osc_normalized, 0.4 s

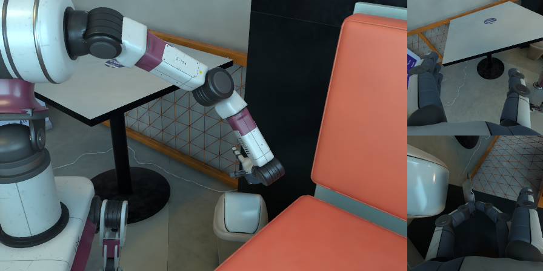R 344 -658 509, 81 18 -55, 51 22 83, 0, tips 0 -8 144, 23 87 142, 0 6 146, -23 87 142. L 496 454 943, 64 -66 -38, -77 -58 -28, 126, tips 0 76 145, 23 -74 147, 0 -74 147, -23 -74 147. Camera -817 -440 1334, 86 -5 -50, -5 -100 1

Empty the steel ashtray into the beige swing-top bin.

[-0.037, -0.034, -0.128, -0.029, 0.011, -0.087, 1.00, 0.000, 0.000, 0.000, 0.000, 0.000, 0.000, 0.000, 0.000, 0.000, 0.000, 0.000, 0.000, 0.000, 0.000, 0.000, 0.000, 0.000, 0.000, -1.00, 0.000, 0.000, 0.000, 0.000, 0.000, 0.000, 0.000, 0.000, 0.000, 0.000, 0.000, 0.000]
